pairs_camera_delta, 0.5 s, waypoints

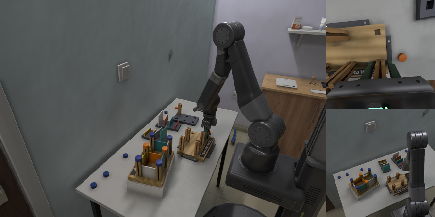R 259 153 1206, -1 88 47, 47 -41 78, 41. Base. Camera 747, 1 -88 -47

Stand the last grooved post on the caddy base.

position x=-1 y=-13 z=-7 rotation rx=-0.1 ry=+0.0 rz=+0.0 | base forward=+0 left=+0 turn_left=+0.0
